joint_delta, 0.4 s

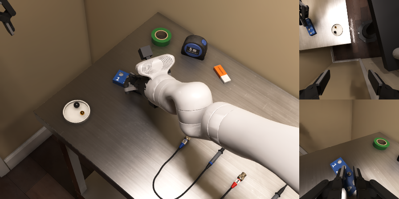R joints -23 51 -56 109 -39 -4 91, 610 -43 51, 44 65 -62, 83 -56 0, 20. L joints -4 5 -18 98 -4 73 94, 406 216 214, 6 -12 -99, -95 29 -9, 85. Camera 116 -322 796, 50 24 -83, 51 -86 6

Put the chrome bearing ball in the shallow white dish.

R499525490505514475503500
